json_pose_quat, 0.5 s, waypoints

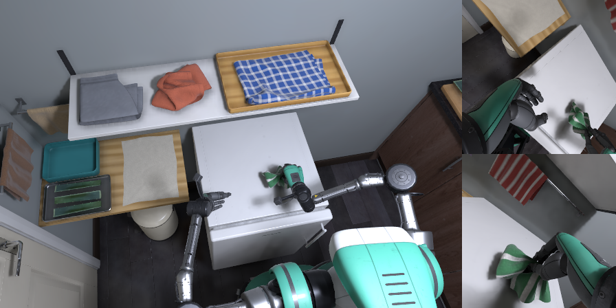R 534 47 102, 46 0 -89, 89 0 46, 1, tips 16 34 125, 21 51 126, 4 51 125, -13 47 121, -28 49 109. L 455 324 176, 22 -84 -49, -36 -54 76, 24, tips 15 -27 124, 21 -66 125, 4 -66 125, -12 -67 121, -27 -69 109. Base. Camera 19 432 1360, 45 -13 -88, -19 -98 4
{"right": {"position": [0.534, 0.047, 0.102], "rotation": [0.166, 0.689, 0.686, 0.165], "gripper": 0.001, "thumb": [0.016, 0.034, 0.125], "index": [0.021, 0.051, 0.126], "middle": [0.004, 0.051, 0.125], "ring": [-0.013, 0.047, 0.121], "little": [-0.028, 0.049, 0.109]}, "left": {"position": [0.455, 0.324, 0.176], "rotation": [0.468, 0.857, -0.106, 0.189], "gripper": 0.024, "thumb": [0.015, -0.027, 0.124], "index": [0.021, -0.066, 0.125], "middle": [0.004, -0.066, 0.125], "ring": [-0.012, -0.067, 0.121], "little": [-0.027, -0.069, 0.109]}, "base": [0.000, 0.000, 0.000]}

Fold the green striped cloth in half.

{"right": {"position": [0.509, 0.048, 0.082], "rotation": [0.176, 0.686, 0.683, 0.176], "gripper": 0.000, "thumb": [0.016, 0.048, 0.121], "index": [0.020, 0.043, 0.123], "middle": [0.004, 0.047, 0.124], "ring": [-0.012, 0.048, 0.121]}, "left": {"index": [0.021, -0.067, 0.126], "middle": [0.004, -0.067, 0.126]}}
